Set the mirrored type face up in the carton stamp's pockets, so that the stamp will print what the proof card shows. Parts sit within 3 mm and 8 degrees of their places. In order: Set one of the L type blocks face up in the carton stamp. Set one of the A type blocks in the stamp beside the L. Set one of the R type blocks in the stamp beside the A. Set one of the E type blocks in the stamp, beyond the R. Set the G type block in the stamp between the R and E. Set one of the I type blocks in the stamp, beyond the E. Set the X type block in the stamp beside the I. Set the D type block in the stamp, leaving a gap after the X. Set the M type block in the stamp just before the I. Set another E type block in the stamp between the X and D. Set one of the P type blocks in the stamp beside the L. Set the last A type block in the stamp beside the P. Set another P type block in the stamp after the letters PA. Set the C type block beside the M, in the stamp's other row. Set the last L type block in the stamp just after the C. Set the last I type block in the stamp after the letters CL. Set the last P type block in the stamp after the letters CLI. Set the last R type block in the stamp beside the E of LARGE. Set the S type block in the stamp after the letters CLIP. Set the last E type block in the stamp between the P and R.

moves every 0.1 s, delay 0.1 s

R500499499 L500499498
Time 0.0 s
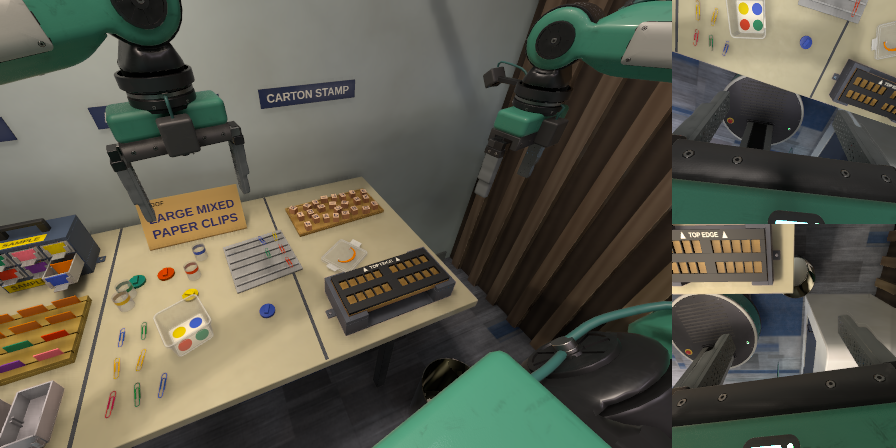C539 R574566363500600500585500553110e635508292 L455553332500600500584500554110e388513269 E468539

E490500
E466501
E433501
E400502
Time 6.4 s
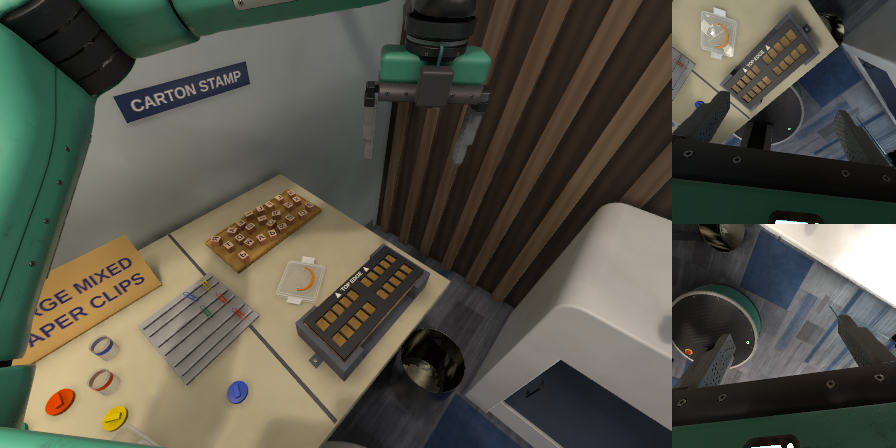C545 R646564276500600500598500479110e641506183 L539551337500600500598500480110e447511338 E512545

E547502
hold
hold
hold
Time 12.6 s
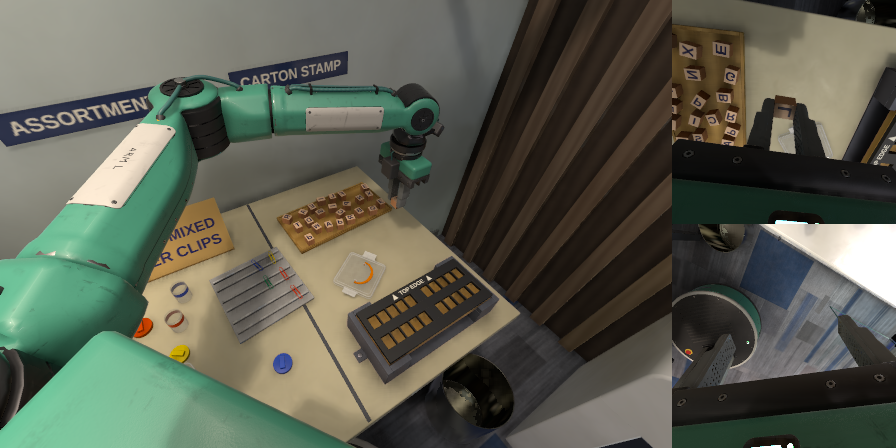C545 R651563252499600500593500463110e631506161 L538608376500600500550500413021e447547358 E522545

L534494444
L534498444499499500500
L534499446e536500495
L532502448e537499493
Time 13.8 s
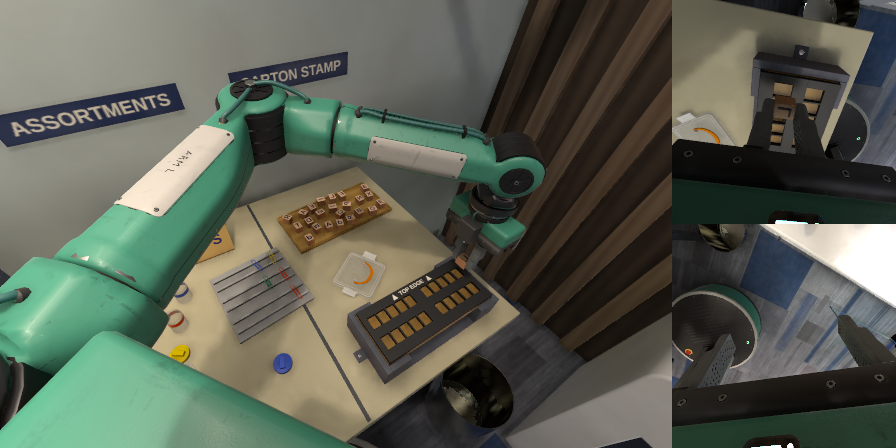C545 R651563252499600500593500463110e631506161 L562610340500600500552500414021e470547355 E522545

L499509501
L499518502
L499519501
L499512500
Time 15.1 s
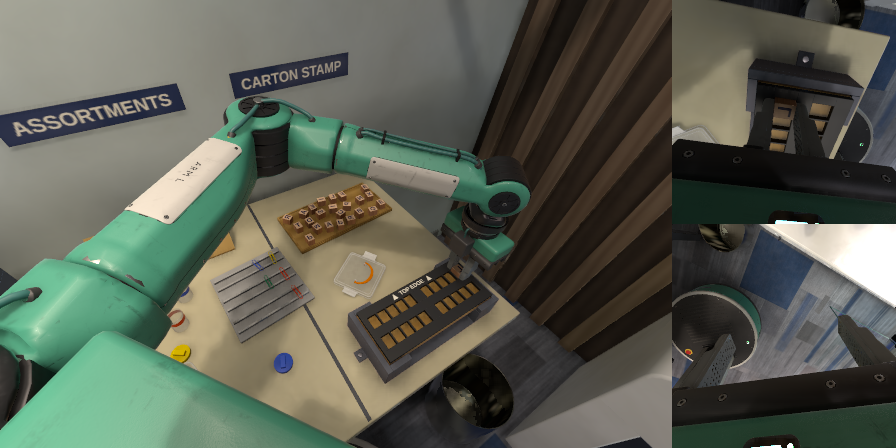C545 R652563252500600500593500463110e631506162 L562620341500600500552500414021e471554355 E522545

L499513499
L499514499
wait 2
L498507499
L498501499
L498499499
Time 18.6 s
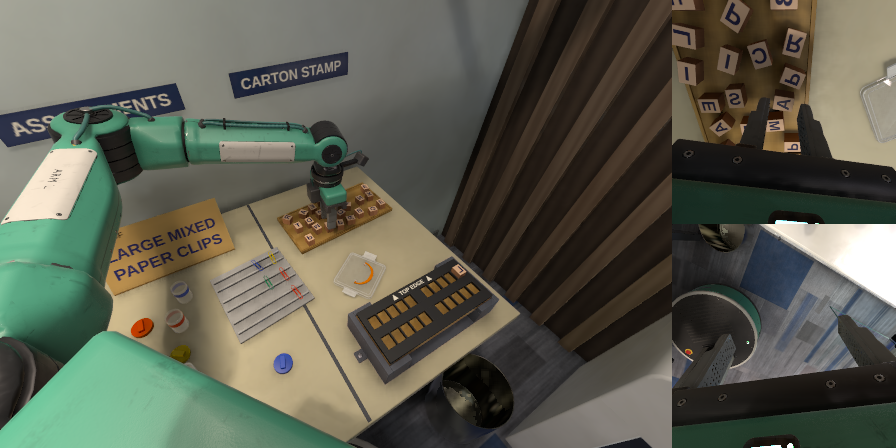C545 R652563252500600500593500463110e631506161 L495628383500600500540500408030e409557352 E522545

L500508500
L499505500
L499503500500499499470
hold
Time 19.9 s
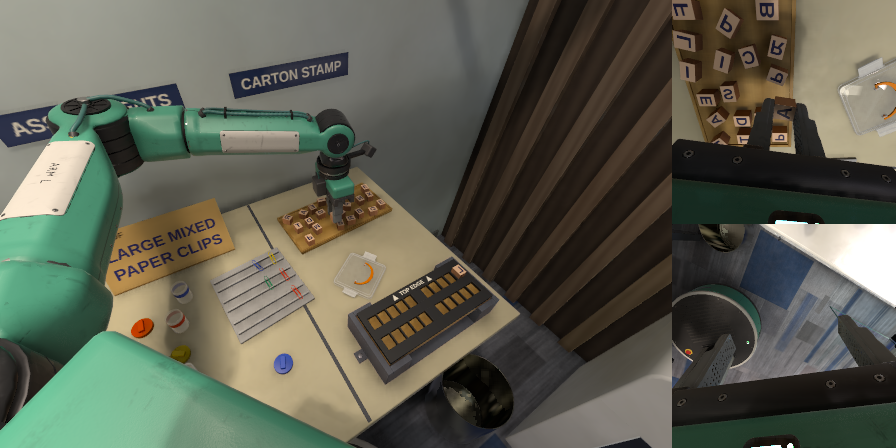C545 R652563252499600500593500463110e631506161 L503616378501600500542500409021e413551353 E522545

L548480464500497500500
L550486462500497500500e544491509
L550491461500497500500
L551492461500497500500
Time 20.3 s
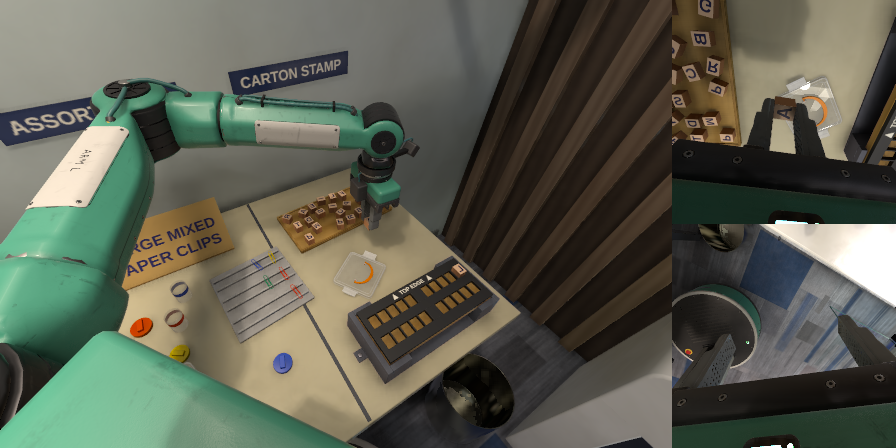C545 R652563252500600500593500463110e631506161 L524610362499600500546501411021e432547357 E522545

L551495462500497499500
L551497462500497499500e553498500
L549500463500497499500e554498497
L547502464500497499500e553500494
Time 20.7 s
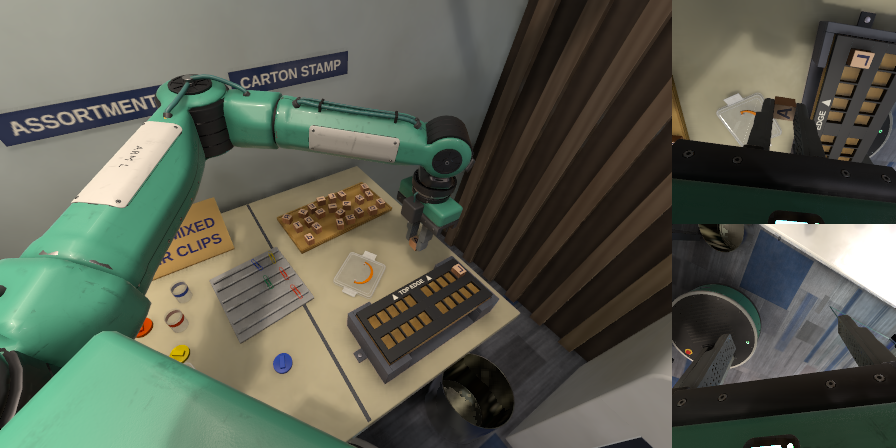C545 R651564252500600500593500463110e631506161 L546610347500600500550501413021e454547358 E522545

L536507472
L524509481500499499500
L511506491
hold
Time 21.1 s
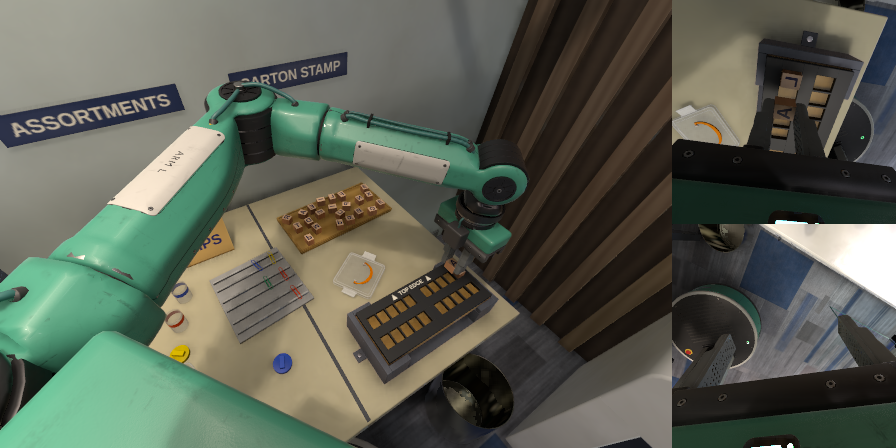C545 R651563252499600500593500463110e631506161 L558613338500600500552500414021e467549356 E522545

L499499499500500500500
hold
hold
L499504500
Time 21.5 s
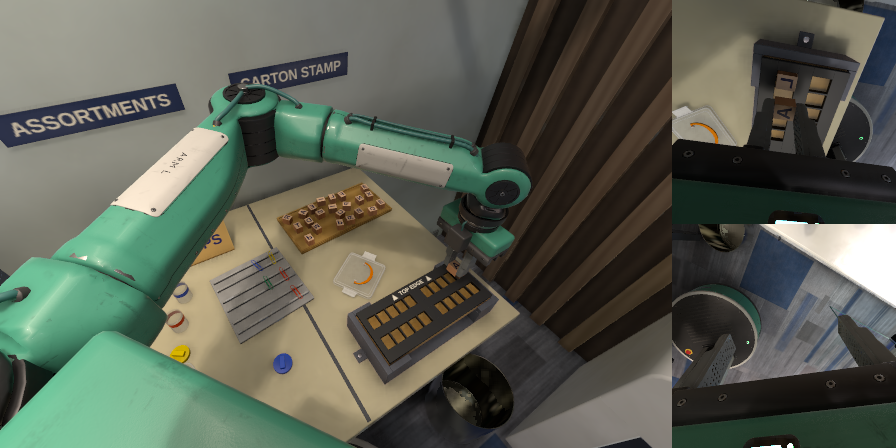C545 R651563252499600500593500463110e631506161 L558613338500600500552500414021e467549356 E522545

L498509500499500500500
L498511500
L499510500
L499510499
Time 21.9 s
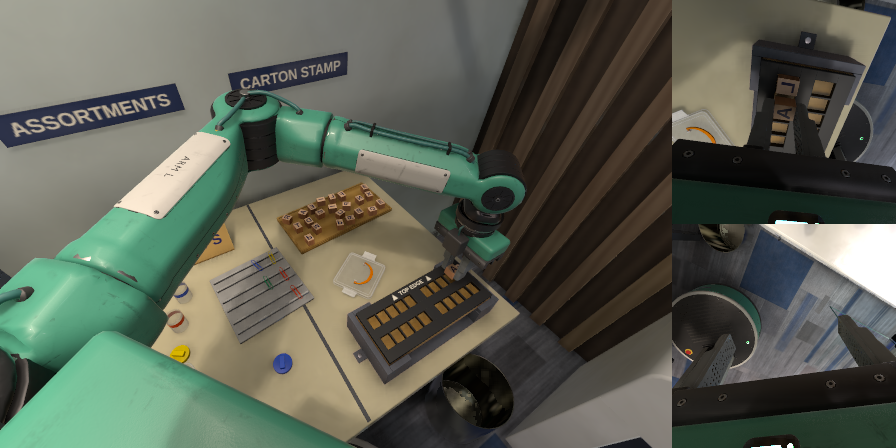C545 R651563252500600500593500463110e631506161 L558617338500600499552500414021e467552356 E522545

L499511499
L499510500
L499509499
L499508499
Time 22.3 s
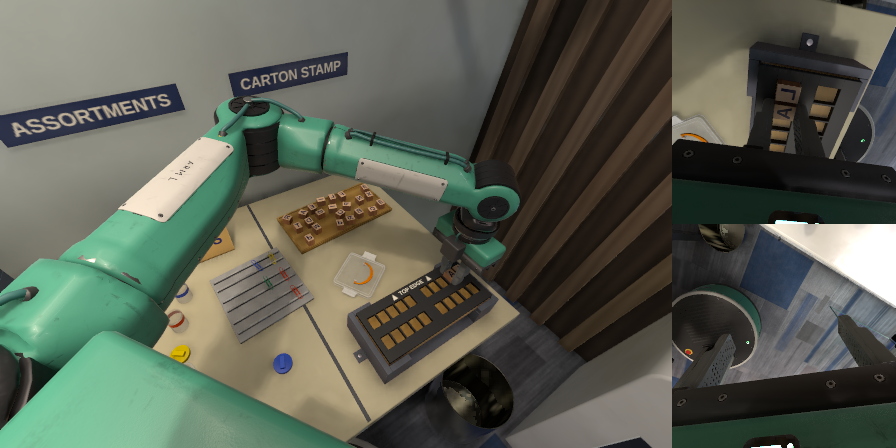C545 R651563252500600500593500463110e631506161 L558620338500600500552500414021e467554356 E522545

hold
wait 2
L499503499
L499500499500500501512
L499499499
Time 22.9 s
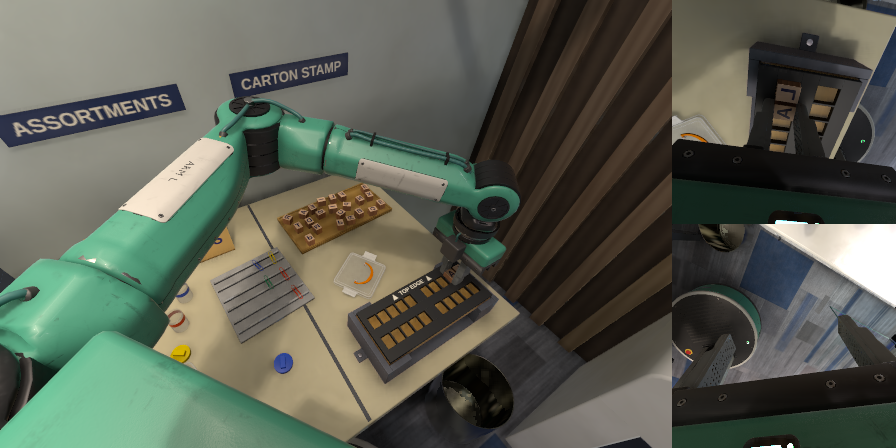C545 R652564252499600500593500463110e631506161 L558620338500600500552500414021e468554356 E522545

hold
hold
L498496500
L499489500e499491500
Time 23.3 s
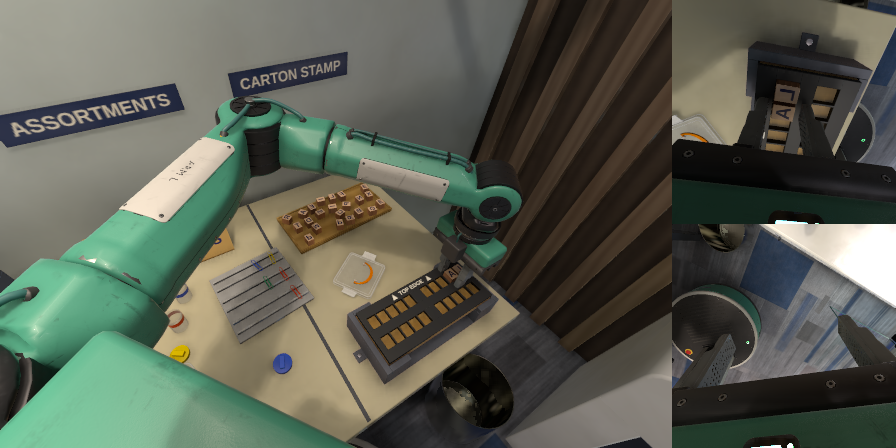C545 R651563252500600500593500463110e631506161 L558620338499600500552500414033e467554356 E522545

L497480501500499499500
L488475506500498500500
L476476513500496500497
L461481522500493500500
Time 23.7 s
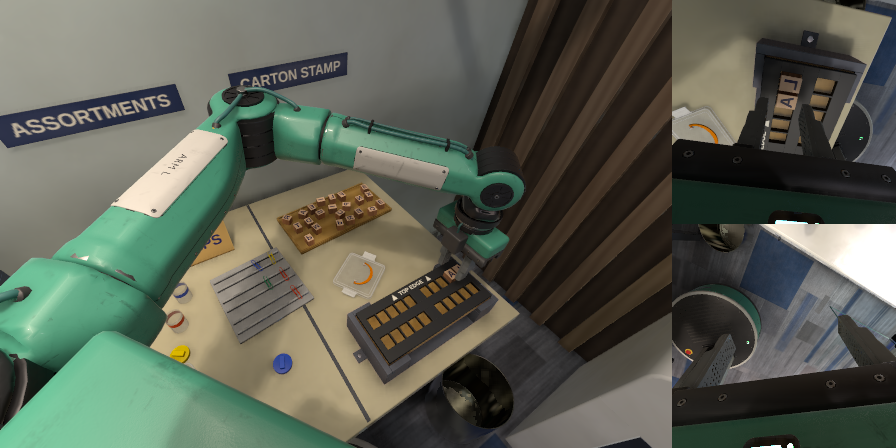C545 R651564252499600500593500463110e631506161 L554612340499600500553500415033e462548357 E522545

L449489528500491500500e447494506
L443494532500489500500e444495503
L443498532500488500500e442499500
L443501532500488501500e445502497
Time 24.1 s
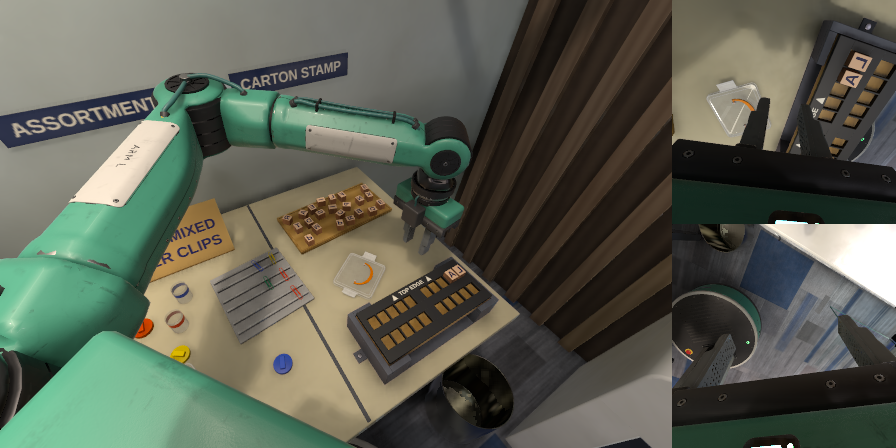C545 R651563252499600500593500463110e631506161 L534608352500600500565500424030e438546358 E522545

L443503532500488501500e448504494
L444505532500488500500e449505491
L444507531500488500500e449505488
L443509532500488500500e453505486
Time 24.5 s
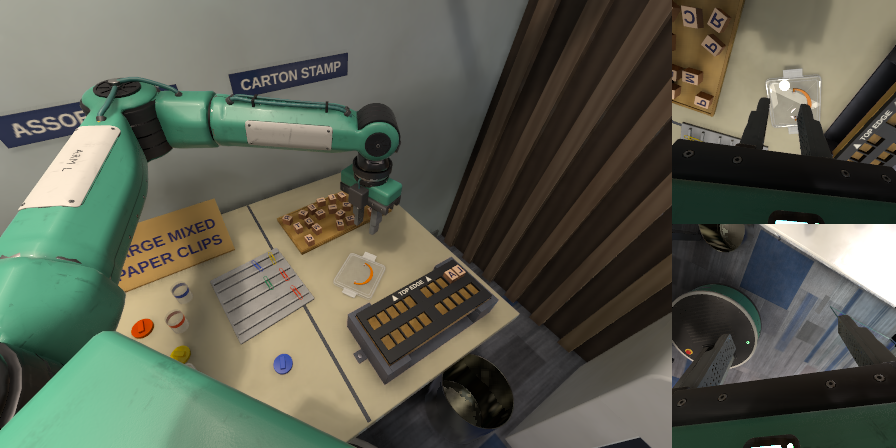C545 R652564252499600500593500463110e631506161 L510610365500600499577500436030e415548354 E522545

L444510532500489501500e457506485
L445512532500489501500e460508484
L446515531500488500500e463507483
L448519530500488500500
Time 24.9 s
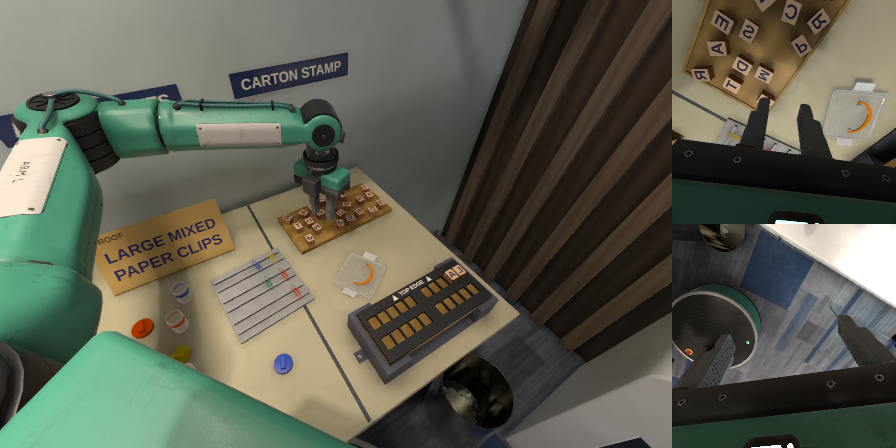C545 R652564252499600500593500463110e631506161 L486615379500600499587500450030e398551347 E522545

L452521527501490500500
L464523519501493500500
L478521511500495501500
L491513505
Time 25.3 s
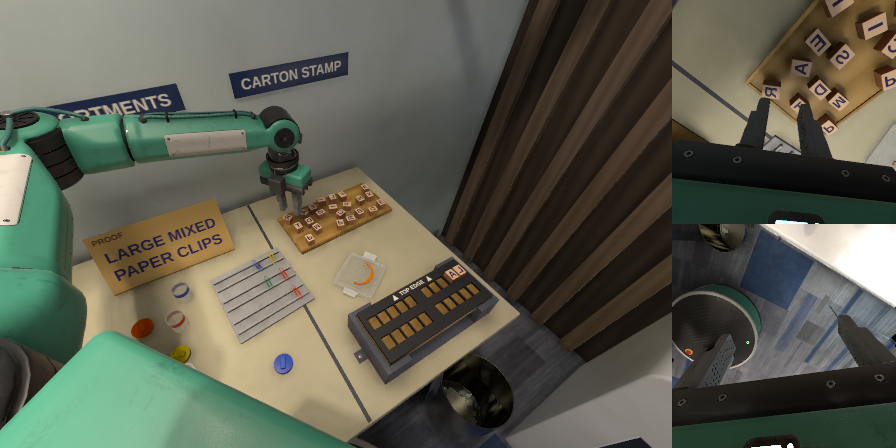C545 R652563252500600500593500463110e631506161 L469624388500600499593499462030e390555342 E522545

hold
hold
hold
hold
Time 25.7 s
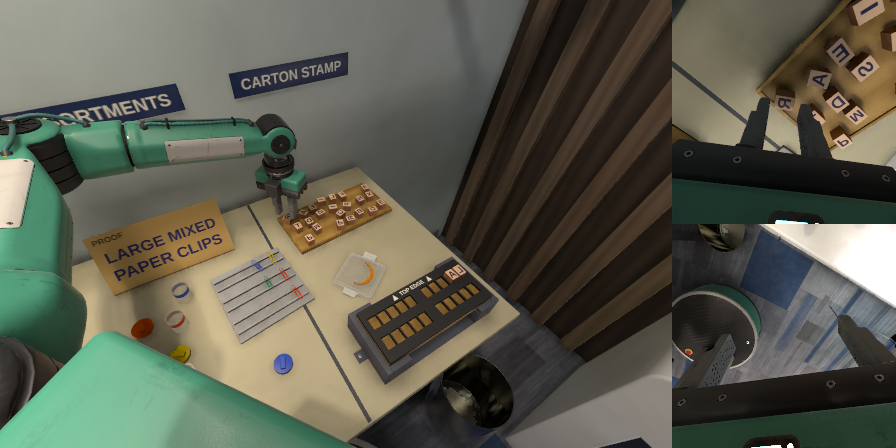C545 R652563252500600500593500463110e631506161 L468626389499600499593500463030e390556342 E522545

L499504500501500499500
L500509500
L500511499
L500508500
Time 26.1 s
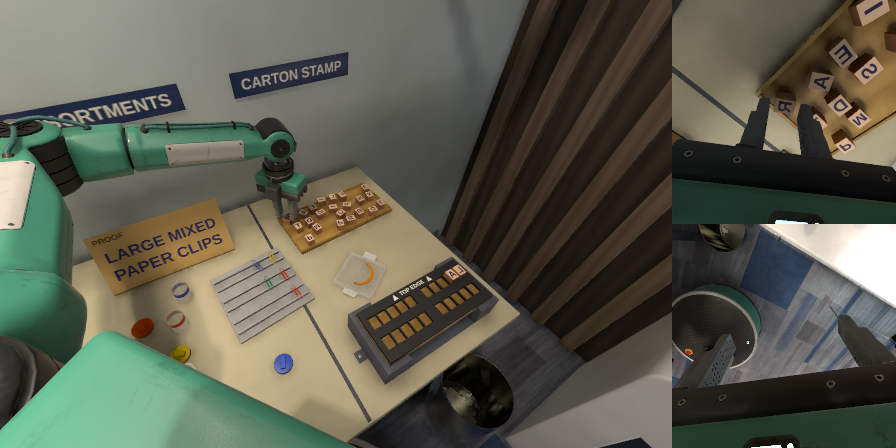C545 R652563252500600500593500463110e631506161 L468630389500600500593500463030e390557342 E522545

L499505500
L499503499501500500470
hold
hold
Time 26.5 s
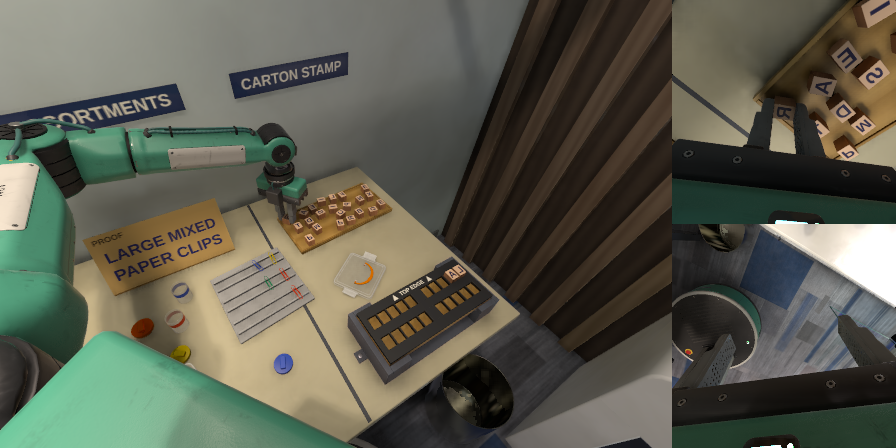C545 R652563252500600500593500463110e631506161 L468631389500600501593500463021e390558342 E522545

hold
L500498500
L500488500e501493501
L501477498e500489501
L508470493500501500500
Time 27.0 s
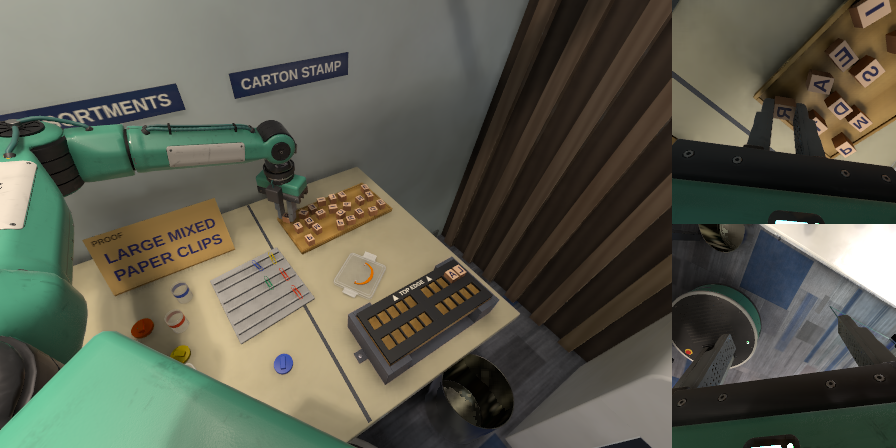C545 R652564252500600500593500463110e631506161 L468627389500600501593500463021e389555342 E522545

L519469487500503500500
L533472478500507500500
L544478471499510500500
L550483467499511500500e532492517
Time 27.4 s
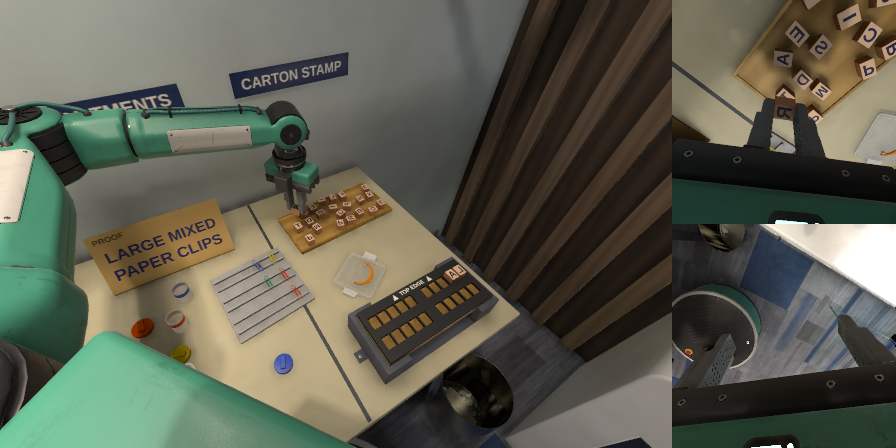C545 R652563252500600500593500463110e631506161 L481616381500600500589500455021e395552346 E522545

L551486466500512500500e535491517
L551489466500512499500e537492516
L551491466500512499500e543496516
L551493466500512499500e547497515
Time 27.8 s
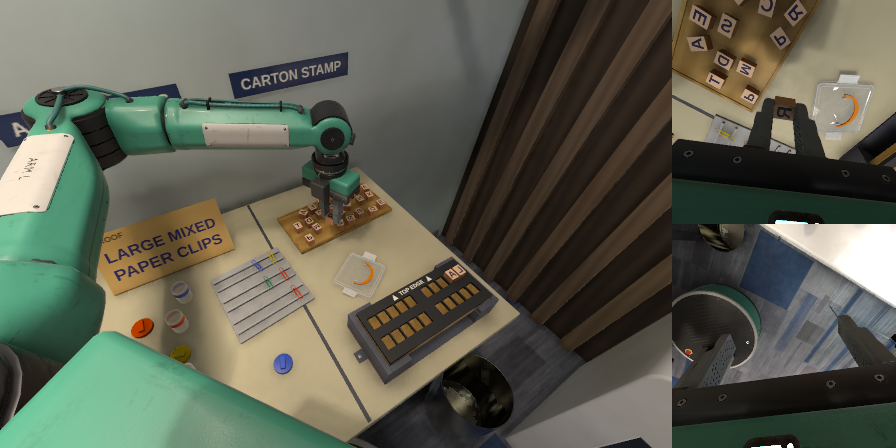C545 R652564252500600500593500463110e631506161 L503611367500600500580500440021e411548353 E522545

L551495466500512500500e548496513
L551496466500512500500e551499511
L551497466500512500500e554498508
L551499466499512499500e555498505
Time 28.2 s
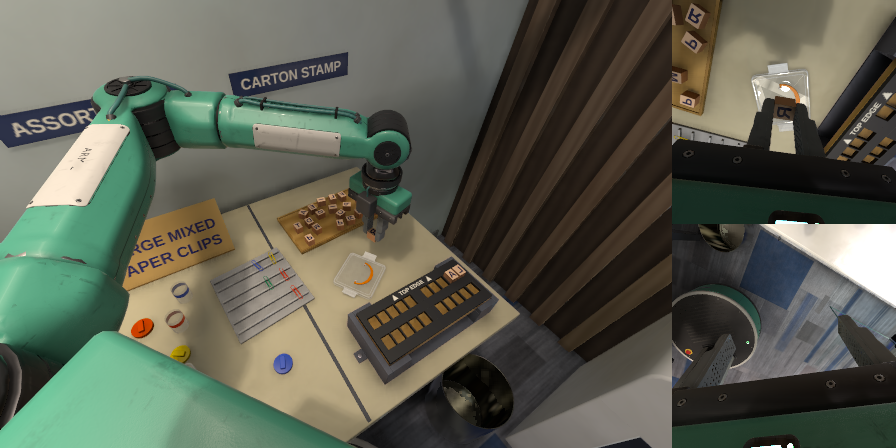C545 R652564252500600500593500463110e631506161 L525609353500600500568501427021e433547357 E522545

L550500466500512499500
L549501467500512499500
L547504469500511499500
L536506476500507499500
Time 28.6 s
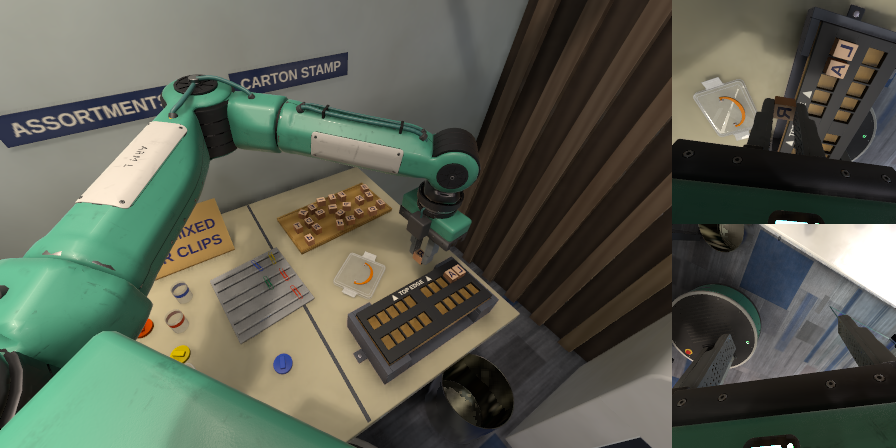C545 R651564252500600500593500463110e631506161 L546610340500600500555500416021e456548358 E522545

L524508483500504499500
L511505491
L503501497500501500500
hold
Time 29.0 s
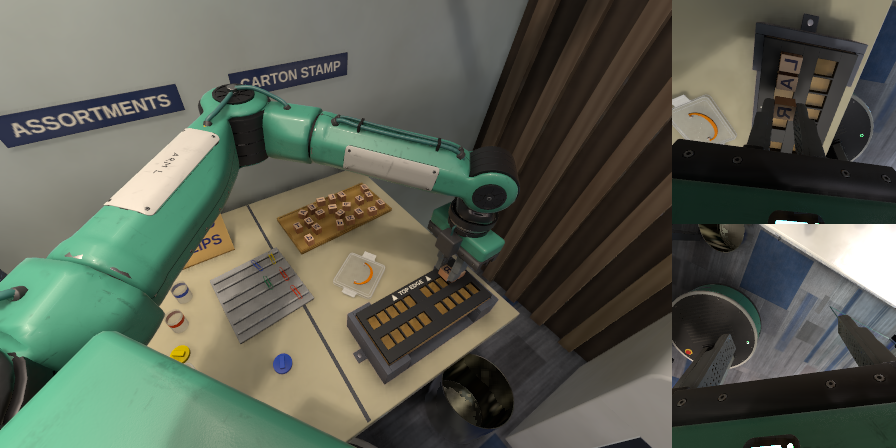C545 R651564252500600500593500463110e631506161 L553613335500600500552500414021e463550356 E522545

hold
L498505500
L498510500e501504500
L498511499e501504500
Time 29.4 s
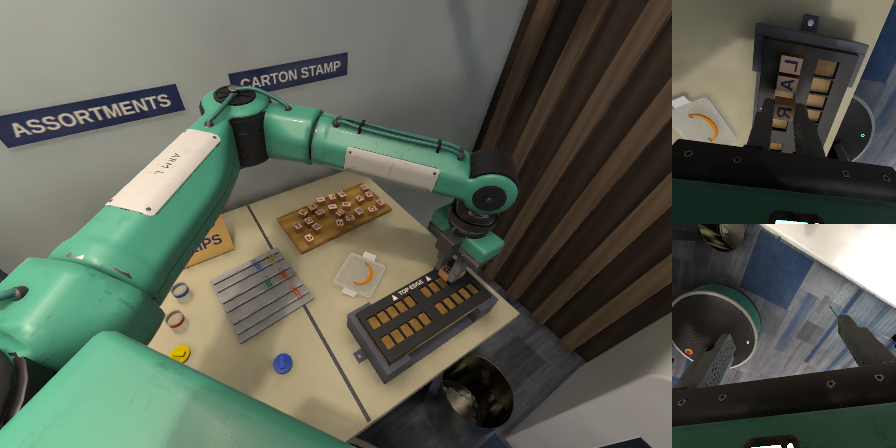C545 R651564252499600500593500463110e631506161 L553615336500600500551500414021e463551357 E522545

L499510499e501505500
L499510499e501506500
L499511500
L499510500
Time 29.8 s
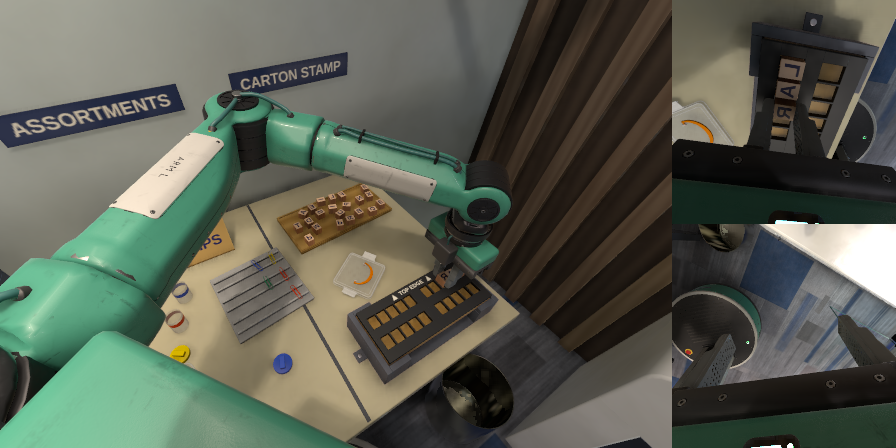C545 R651564252499600500593500463110e631506161 L553620336500600500551500414021e463553357 E522545

L499509499
L499508500
hold
hold
hold
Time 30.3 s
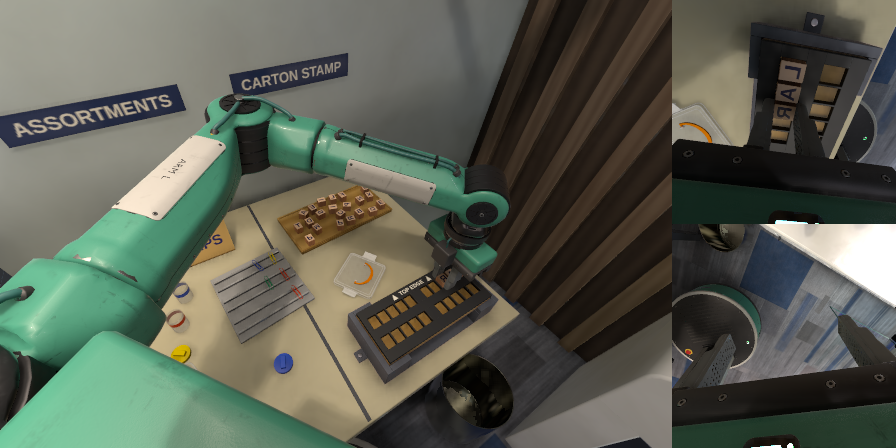C545 R652564252500600500593500463110e631506162 L554620336500600500551500414021e464553357 E522545

L499504500
L499500500500499500511
L499499499
hold
hold
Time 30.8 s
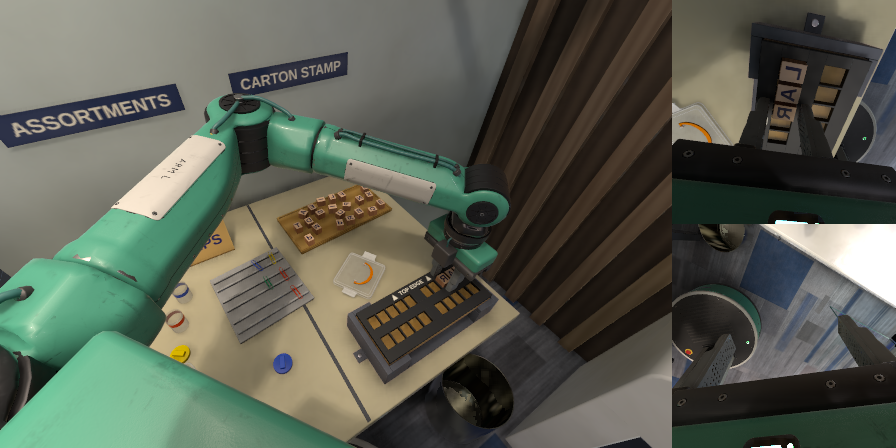C545 R651564252499600500593500463110e631506161 L553620335500600500552500415032e464553356 E522545

L498497500
L499489500
L498480502
L495475512500496500500
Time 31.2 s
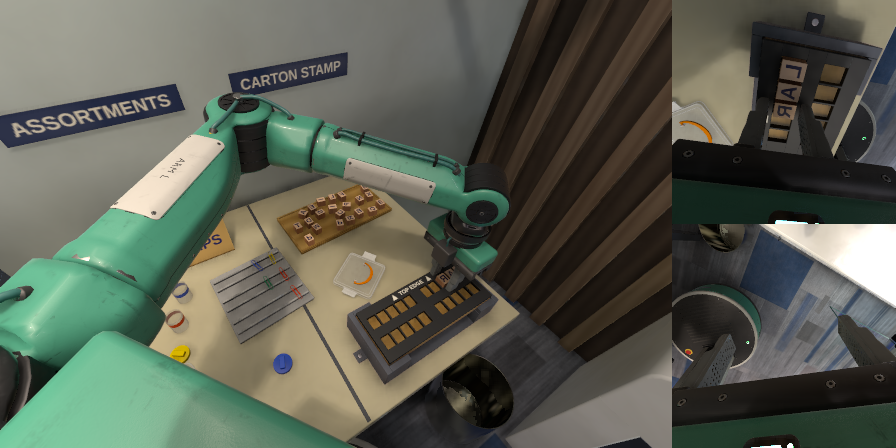C545 R651564252500600500593500463110e631506161 L553617335500600500552500415032e463551356 E522545

L490475525500491500493
L483481542500483500500e477489503
L478489555500476500500e474493503
L476496561500472500500e475499503
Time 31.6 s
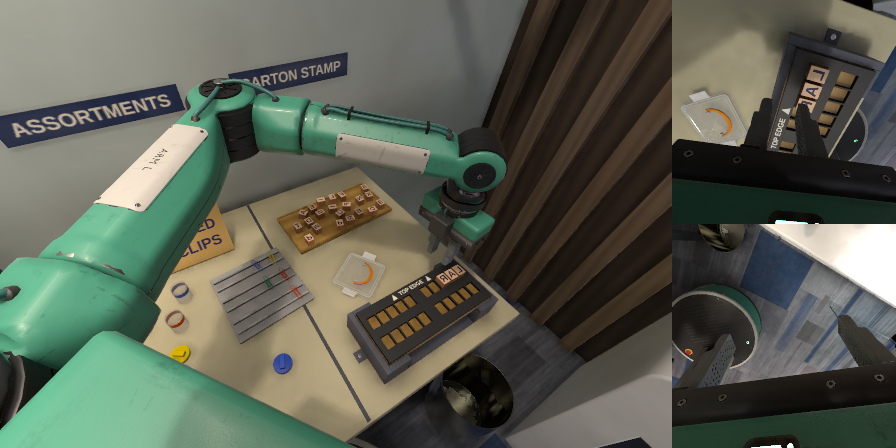C545 R651564252499600500593500463110e631506161 L548609349500600500567500425025e454547358 E522545

L476500562500470500500e479503502
L476503562500470500500e483502501
L476506561500470500500
L476506561501470500500
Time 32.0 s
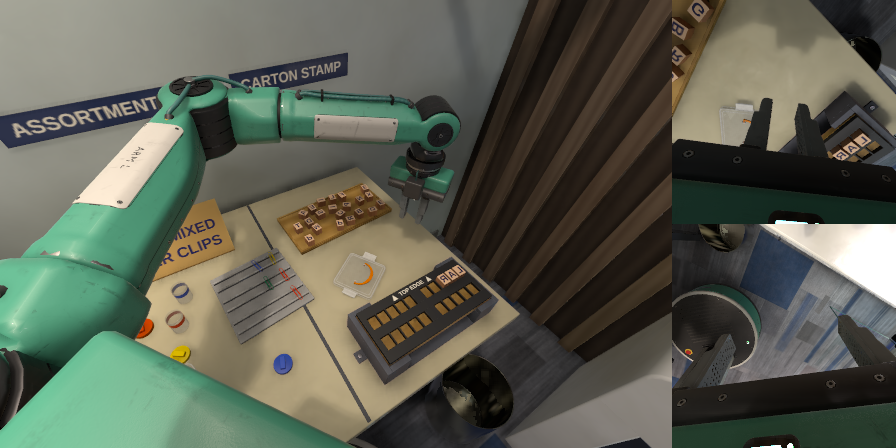C545 R651564252499600500593500463110e631506161 L538609375500600499592499460025e446548358 E522545

L476510561501470500500
L477513561501471500500
L477516560501471500500e508509500
L478519557501471500500
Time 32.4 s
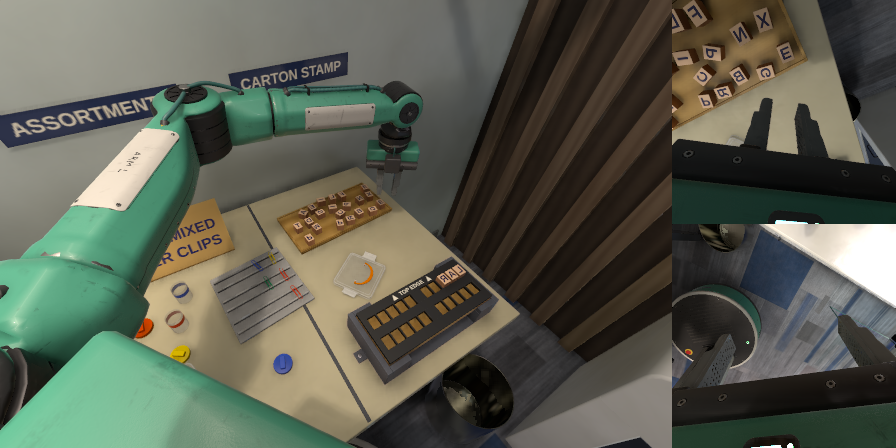C545 R651563252500600500593500463110e631506161 L528614401500600499600500504025e446552358 E522545

L480523553501474500500
L485525538501481500500
L491523523501488500500
L496514509
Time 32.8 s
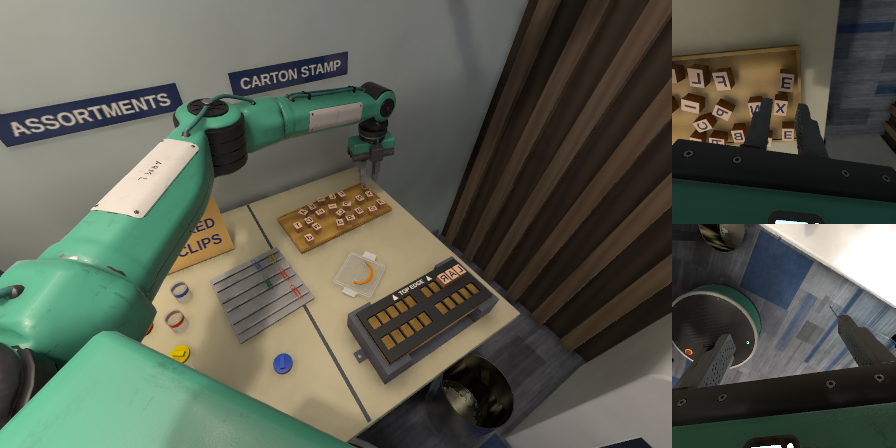C545 R651563252500600500593500463110e631506160 L520624420500600499593500537025e452558358 E522545

L499505502501499500500
hold
hold
L499504499
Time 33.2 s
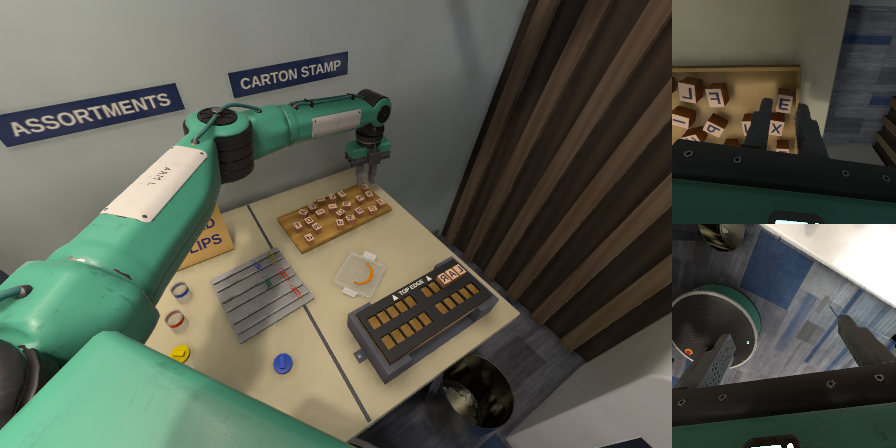C545 R651563252499600500593500463110e631506161 L520626422500600500592500539025e453559358 E522545

L499509499
L500511499
L500509499
L499506499
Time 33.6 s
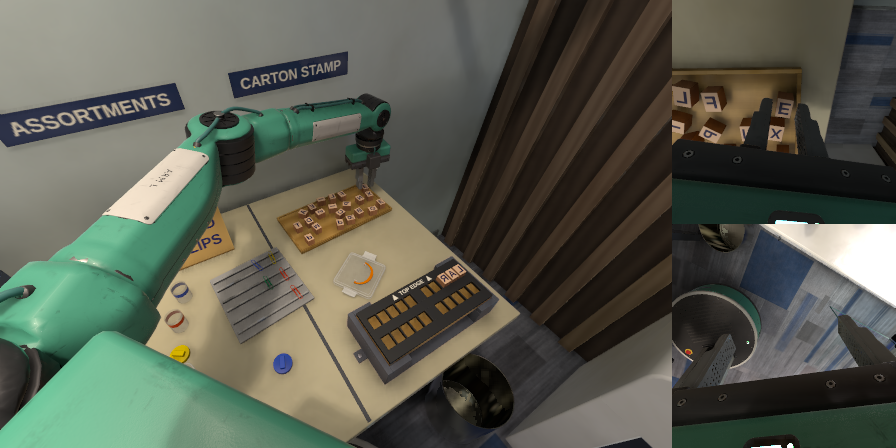C545 R651563252500600500593500463110e631506161 L520630422500600500592500539025e454561358 E522545

L499502499500500500475
L499500499
hold
hold
